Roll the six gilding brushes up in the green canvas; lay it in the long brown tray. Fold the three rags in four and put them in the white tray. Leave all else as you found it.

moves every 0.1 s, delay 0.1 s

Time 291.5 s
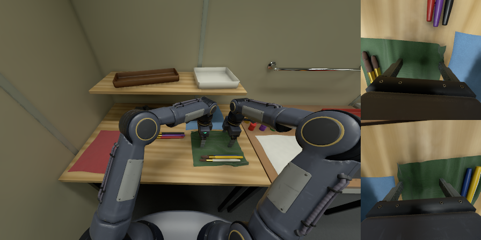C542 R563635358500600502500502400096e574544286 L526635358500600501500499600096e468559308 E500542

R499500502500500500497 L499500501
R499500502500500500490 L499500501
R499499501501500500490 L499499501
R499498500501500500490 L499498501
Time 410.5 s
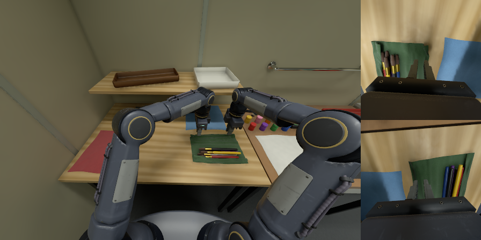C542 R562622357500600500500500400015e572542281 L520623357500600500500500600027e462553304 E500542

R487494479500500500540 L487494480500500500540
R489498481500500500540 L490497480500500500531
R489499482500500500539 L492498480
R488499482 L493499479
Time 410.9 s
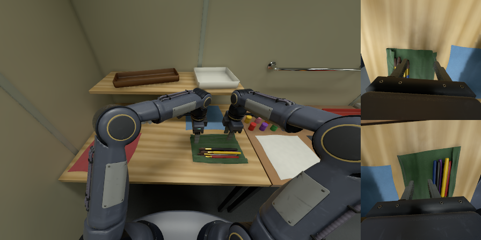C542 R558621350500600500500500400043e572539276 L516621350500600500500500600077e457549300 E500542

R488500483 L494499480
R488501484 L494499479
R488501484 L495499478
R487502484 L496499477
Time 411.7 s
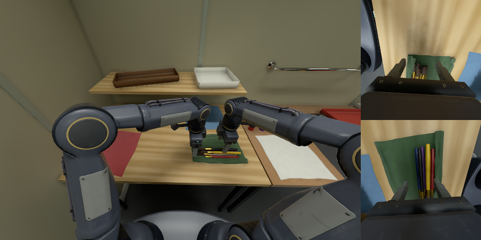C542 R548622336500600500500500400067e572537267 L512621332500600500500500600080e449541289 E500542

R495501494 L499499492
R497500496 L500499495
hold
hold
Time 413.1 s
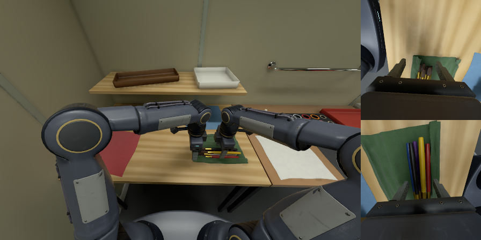C542 R546629334500600500499500400064e572537268 L512621329500600500500500600080e449540288 E500542

R500508499
R499506499
R499504499
R500503499
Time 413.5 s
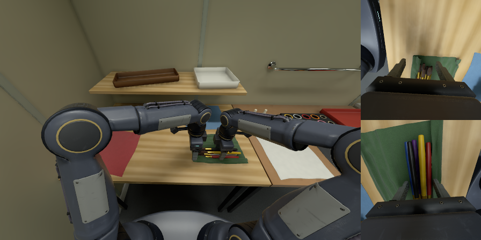C542 R546633333500600500499500400064e572537270 L512621329500600500500500600080e449540288 E500542

hold
hold
R499500499
hold
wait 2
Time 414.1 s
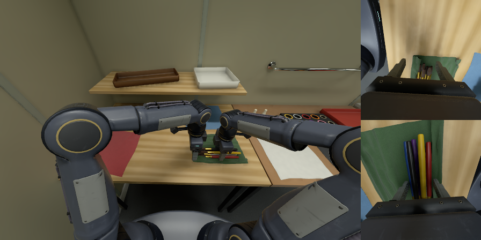C542 R546634333500600500499500400064e572537270 L512621329500600500500500600080e449540288 E500542

R500499500500500500497
hold
hold
R499499499500500500497
hold
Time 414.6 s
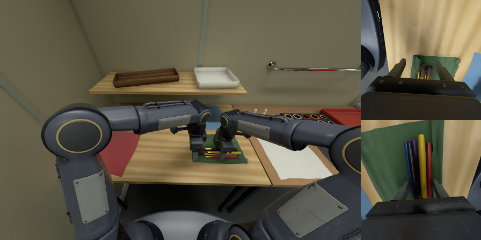C542 R546634334500600500499500400059e572537270 L512621329500600500500500600080e449540288 E500542

R499499499501500500497
hold
hold
R500500499500500499497
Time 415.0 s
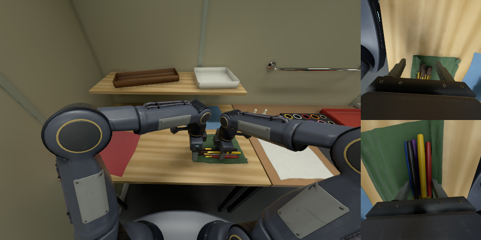C542 R546634334500600500499500400057e572537270 L512621329500600500500500600080e449540288 E500542

hold
hold
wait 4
R499498499
hold
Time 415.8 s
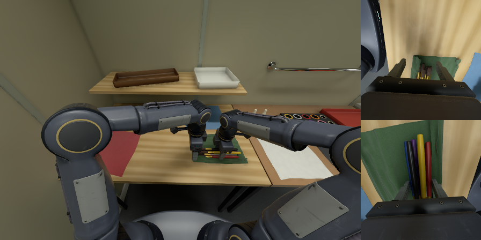C542 R546634333500600500499500400056e572537270 L512621329500600500500500600080e449540288 E500542

R499497500
R500497501
R500498502
R500499503
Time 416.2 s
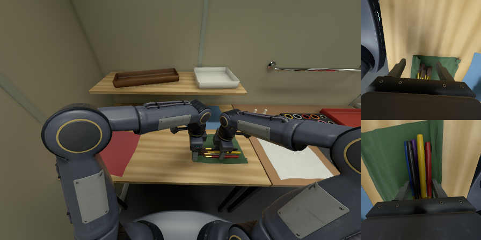C542 R546633334500600500499500400056e572537270 L512621329500600500500500600080e449540288 E500542

R499499504
R499499504
R499499504500499500500
R500499504
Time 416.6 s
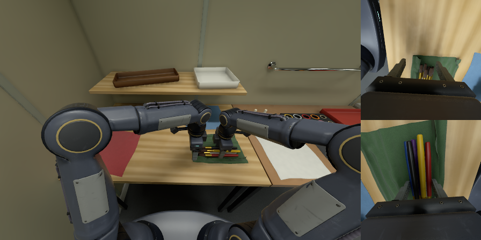C542 R546633336500600500499500400056e572538272 L512621329500600500500500600080e449540288 E500542

R500499505
R500499504
R499499503
R499500501
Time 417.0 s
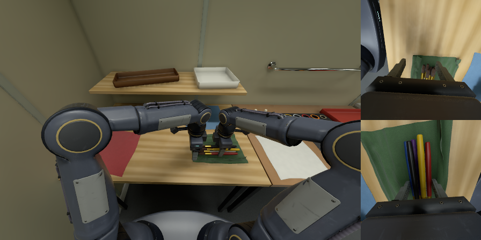C542 R546633338500600500500500400056e571538273 L512621329500600500500500600080e449540288 E500542

hold
R500500499
R500500499
R500501499
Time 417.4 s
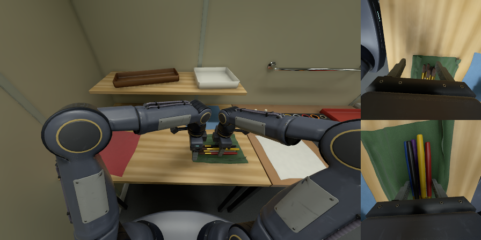C542 R546633338500600500500500400056e571538274 L512621329500600500500500600080e449540288 E500542

hold
hold
hold
R499500500500500500523
hold
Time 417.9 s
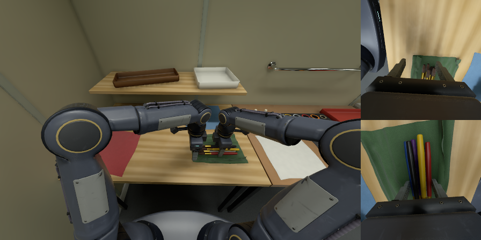C542 R546634338500600500500500400057e571538274 L512621329500600500500500600080e449540288 E500542

hold
hold
hold
hold
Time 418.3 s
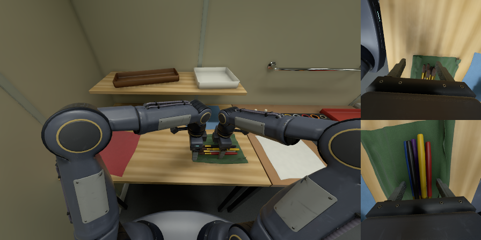C542 R546634338500600500500500400080e571538274 L512621329500600500500500600080e449540288 E500542

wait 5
R500497499
R500495499
R499492499
R499490499
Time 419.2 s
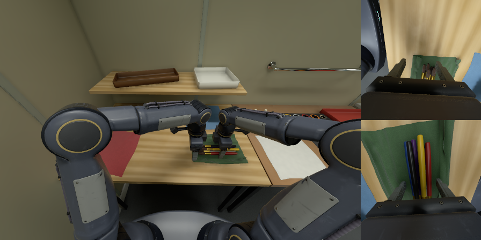C542 R546633338500600500500500400080e571538273 L512621329500600500500500600080e449540288 E500542

R499488500
R500487499
R503487496 L502499498
R507487493 L506499495
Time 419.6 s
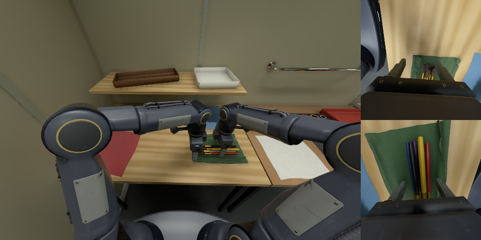C542 R546628338500600500500500400080e572537270 L512621329500600500500500600080e449540288 E500542

R510489490 L510500492
R513493486 L513501490
R516497482 L514501490
R520498477 L515501489
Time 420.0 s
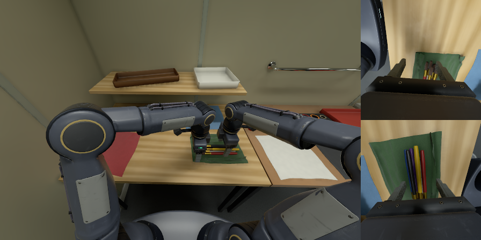C542 R551624334500600500500500400080e574536263 L517621326500600500500500600080e452541288 E500542

R520498475 L514502490
R519498475 L513503490
R515499479 L511503491
R511500484 L510503492
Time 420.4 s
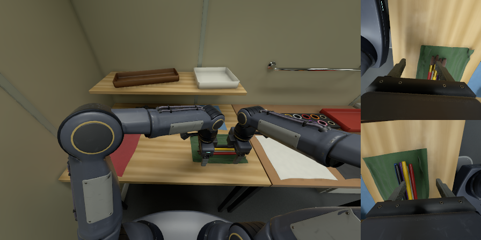C542 R559624324500600500500500400080e575536251 L523622322500600500500500600080e456541288 E500542

R507502489 L509504493
R504504492 L507505494
R502503494 L505504495
R501502496 L504504496
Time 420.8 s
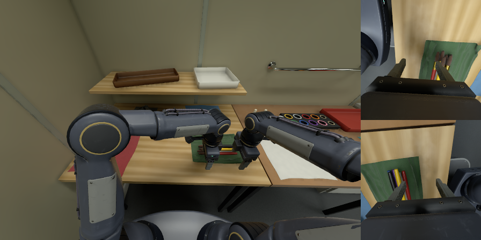C542 R562625319500600500500500400080e576536248 L527624319500600500500500600080e459542289 E500542

L502503497
L501502498
hold
hold
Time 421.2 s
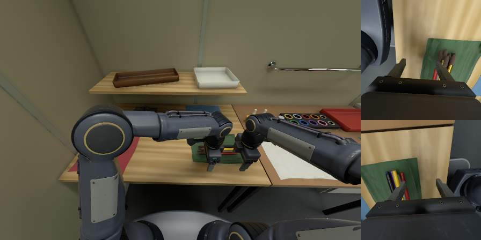C542 R563626319500600500500500400080e576536248 L528626318500600500500500600080e460542289 E500542

hold
R499501499 L499501499
R499503499 L499504499
R500506498 L499507500
R500508498 L499508500
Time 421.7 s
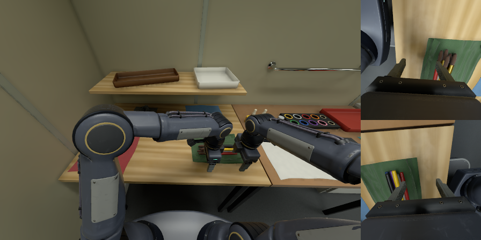C542 R563627319500600500500500400080e576536249 L528627318500600500500500600080e460542289 E500542

R499508498 L499508499
R499508498 L499508499
R499507499 L499507499
R499506499 L499506499
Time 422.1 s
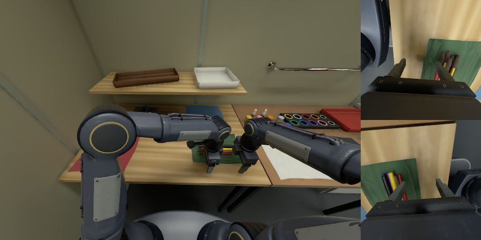C542 R563631318500600500500500400080e576536250 L528631318500600500500500600080e461543290 E500542

R499506499 L499506499
R499505499 L500505499
R499504499 L500504499
R500503499 L499504499
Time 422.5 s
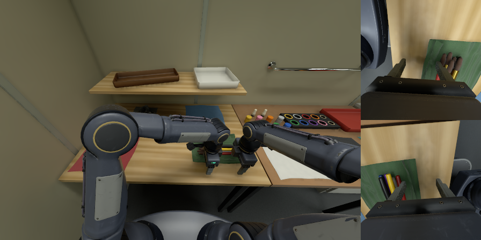C542 R563633318500600500500500400080e576536251 L528633318500600500500500600080e461544291 E500542

R500503499 L499503498
R499501498 L499501498
R499500496 L499500496
R499500495 L499499495
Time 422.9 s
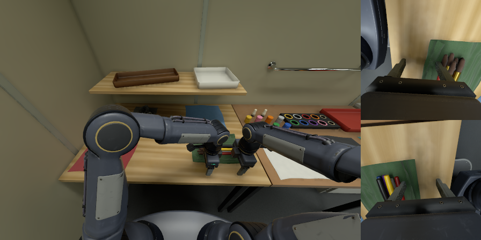C542 R563634318500600500500500400080e576536251 L528635318500600500500500600080e461544291 E500542

R499500494 L500499494
R500499494 L500499494
R500499494 L499500494
R499499493 L499500493
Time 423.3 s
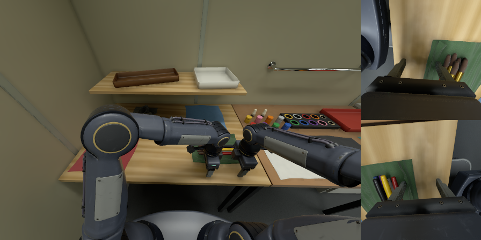C542 R563635316500600500500500400080e576536249 L528635316500600500500500600080e461543290 E500542

R499499492 L499499492
R499499492 L499499492
R499499492 L499499492
R499499492 L499499492
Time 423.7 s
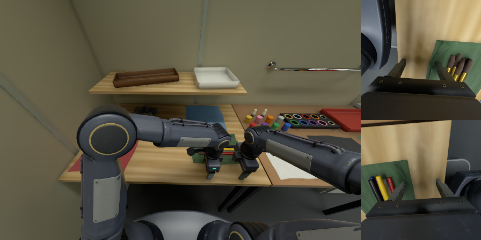C542 R563635313500600500500500400080e576536246 L528635313500600500500500600080e461542289 E500542

R500499492 L500499492
R500500492 L500499492
R499500493 L499500492
R499499493 L499500492
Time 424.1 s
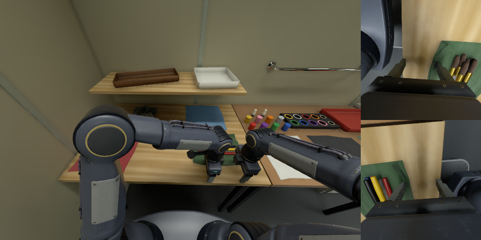C542 R563635310500600500500500400080e576536243 L528634310500600500500500600080e461541288 E500542

R499499492 L499499493
R499499492 L500499493
R499499492 L500499493
R500499493 L499500492
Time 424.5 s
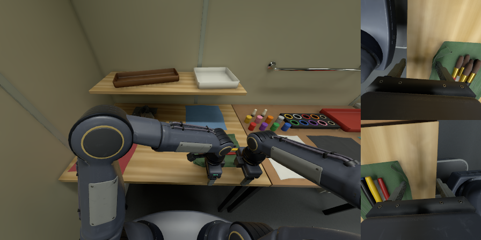C542 R563634307500600500500500400080e576536240 L528635307500600500500500600080e461541286 E500542

R500499493 L499500492
R499499493 L499500492
R499499493 L499499493
R499499493 L499499494
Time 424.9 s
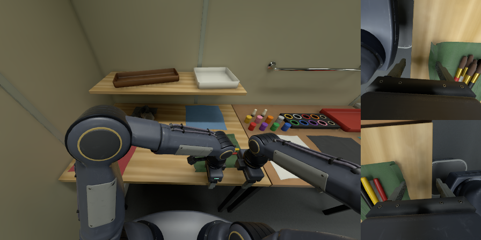C542 R563634304500600500500500400080e575537237 L528635304500600500500500600080e460540285 E500542

R499500494 L499499495
R499500496 L499499496
R500499497 L499499497
L500500497
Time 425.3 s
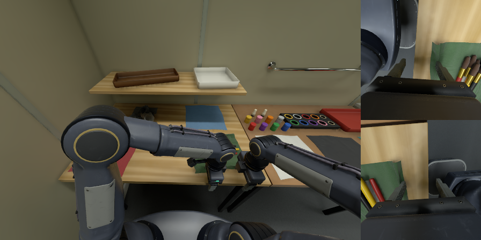C542 R563635302500600500500500400080e575537235 L528634302500600500500500600080e460540285 E500542

hold
R499499499
hold
hold
R499497499 L499497499
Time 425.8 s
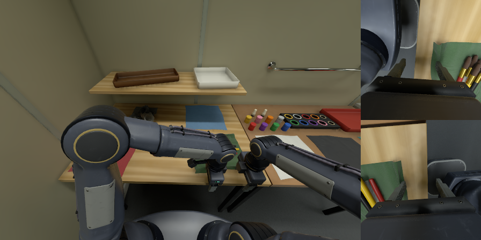C542 R563634302500600500500500400080e575537235 L528635302500600500500500600080e460540285 E500542

R499494499 L499494499
R499490500 L499489499
R499486502 L499485501
R500480510 L499480510
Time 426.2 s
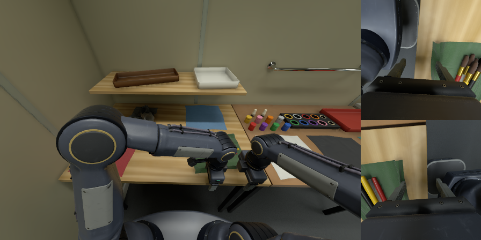C542 R563631302500600500500500400080e575537233 L528630302500600500500500600080e459539284 E500542

R501478517 L498478517
R500485513 L498485514
hold
hold
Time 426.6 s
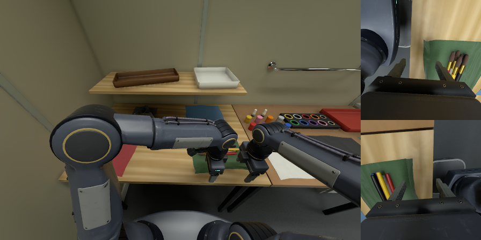C542 R563624307500600500500500400080e576537235 L527624307500600500500500600080e457539284 E500542

hold
R500495515500500500460 L498495514500500500460
R501491531500500500460 L497491531500500500460
R501491542500500500460 L497492543500500500460
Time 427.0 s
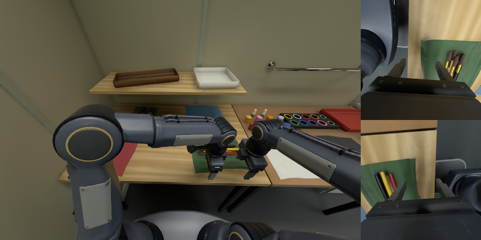C542 R563623314500600500500500400080e576536242 L527623314500600500500500600080e458540287 E500542

R500493545 L497494545
R500495547500500500461 L497496546
R500497546 L497497546500500500465
R501500546501500500500 L497500546
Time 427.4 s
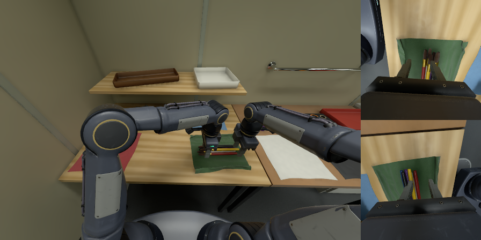C542 R564621334500600499500499400040e575536261 L526621334500600499500501600040e461546295 E500542

R501502544 L497503544
R501504543 L497505543
R501506541 L497506541
R501507534 L497507534
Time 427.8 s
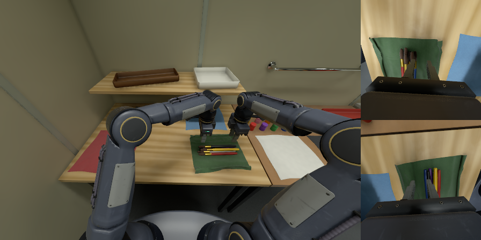C542 R565623352500600499500499400030e573541278 L525623352500600499500501600030e465554304 E500542

R500507527 L497507526
R500507520 L498508519
R500508515 L499508515
R500507510 L499507510
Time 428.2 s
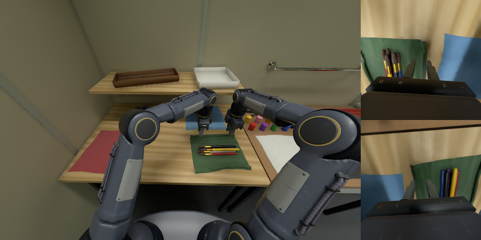C542 R565626362500600500500500400030e572545287 L525627362500600499500501600030e468560308 E500542

R500505506 L499505506
R499503503 L499504502
R499502501 L499502501
hold
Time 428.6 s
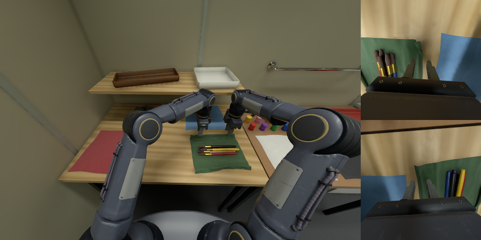C542 R565628364500600500500500400030e572546290 L524629364500600499500501600030e469561310 E500542

hold
hold
R499500499500500500495 L500501498501500500494
R499502499 L500503498
R499505499 L499504498
